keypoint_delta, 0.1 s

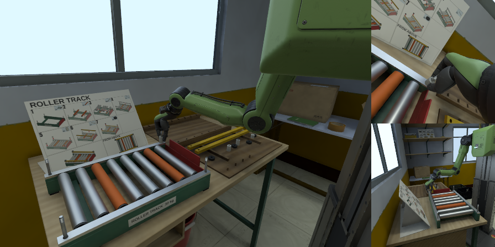R -91 351 784, 1 100 -1, -65 1 76, 7, tips 15 31 125, 15 60 126, 7 45 63, -10 43 56. Base. Camera 445, 1 34 94, 100 -4 0

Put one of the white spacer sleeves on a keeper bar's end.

R500500500502501496497501503t501497500i500503500m500500500r500500500 B500500500
